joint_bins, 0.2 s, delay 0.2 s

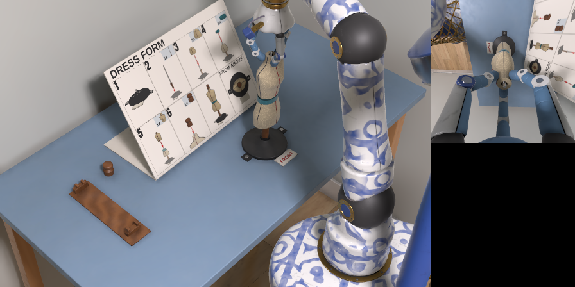R joints 36 11 -10 88 2 81 3, 360 -302 287, -1 0 -100, 64 -77 0, 22, tips 0 -17 146, 17 11 146, -17 11 146. Torso joints 468. Base. Camera 7 972 1288, 26 -67 -70, -93 -36 0

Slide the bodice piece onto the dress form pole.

128 128 128 128 128 128 128 49 128 126 128 130 128 128 126 129 128 128 128 128 128
